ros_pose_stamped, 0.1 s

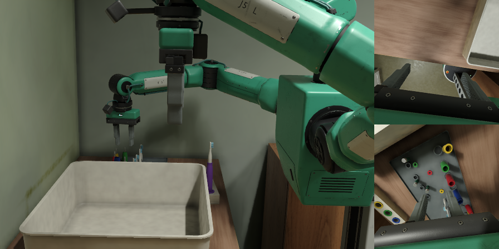R 641 -371 176, -3 -6 -100, 97 -24 -2, 41. L 432 489 474, 0 0 -100, 0 -100 0, 110. Base. Camera 411 1162 606, 0 -97 -23, -100 -1 2
right_pose: {position: {x: 0.6411, y: -0.3711, z: 0.1762}, orientation: {x: 0.786, y: 0.617, z: -0.033, w: 0.014}}
right_gripper: {position: 0.0408}
left_pose: {position: {x: 0.4316, y: 0.4886, z: 0.4739}, orientation: {x: 1.000, y: 0.000, z: -0.001, w: 0.000}}
left_gripper: {position: 0.1100}
base: {forward: 0.0000, left: 0.0000, turn_left: 0.000}

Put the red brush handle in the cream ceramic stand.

right_pose: {position: {x: 0.6754, y: -0.3920, z: 0.1383}, orientation: {x: 0.839, y: 0.545, z: -0.011, w: 0.004}}
right_gripper: {position: 0.0358}
left_pose: {position: {x: 0.4317, y: 0.4887, z: 0.4739}, orientation: {x: 1.000, y: 0.000, z: -0.001, w: 0.000}}
base: {forward: 0.0002, left: 0.0000, turn_left: 0.000}
